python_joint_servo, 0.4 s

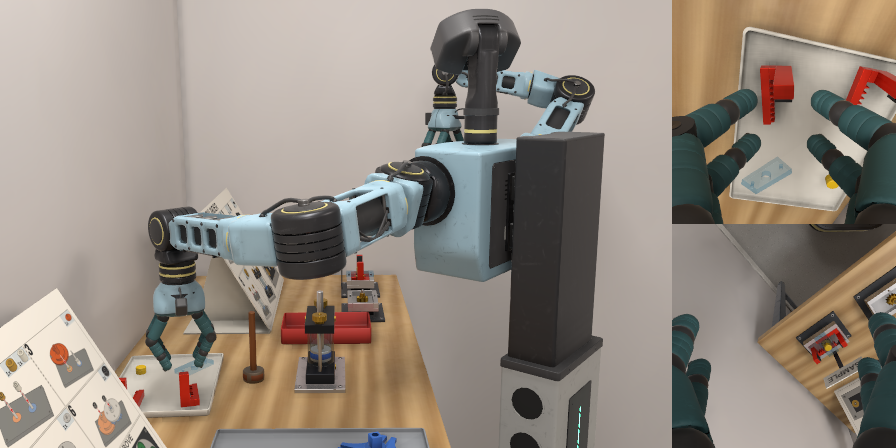R joints 14 120 14 117 -50 100 120, 331 -339 343, 0 0 -100, 0 100 0, 112, tips 19 -66 131, 19 66 131, -19 66 131, -19 -66 131. L joints 105 105 -110 112 -96 86 63, 333 493 84, 0 0 -100, 58 81 0, 35, tips 19 26 131, 19 -26 131, -19 -26 131, -19 26 131. Torso joints 711. Base. Camera -569 1173 522, 63 -76 -19, -77 -64 -1
right.servo_j([0.238, 2.092, 0.245, 2.036, -0.880, 1.742, 2.100])
right.gripper.move(0.112)
right.move_thumb(0.019, -0.066, 0.131)
right.move_index(0.019, 0.066, 0.131)
right.move_middle(-0.019, 0.066, 0.131)
right.move_ring(-0.019, -0.066, 0.131)
left.servo_j([1.827, 1.836, -1.919, 1.960, -1.669, 1.501, 1.092])
left.gripper.move(0.035)
left.move_thumb(0.019, 0.026, 0.131)
left.move_index(0.019, -0.026, 0.131)
left.move_middle(-0.019, -0.026, 0.131)
left.move_ring(-0.019, 0.026, 0.131)
torso.move(0.711)
base.move(0.000, 0.000, 0.000)

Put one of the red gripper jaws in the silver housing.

left.servo_j([1.810, 1.830, -1.943, 1.959, -1.679, 1.463, 1.099])
left.gripper.move(0.030)
left.move_thumb(0.019, 0.022, 0.131)
left.move_index(0.019, -0.021, 0.131)
left.move_middle(-0.019, -0.021, 0.131)
left.move_ring(-0.019, 0.021, 0.131)
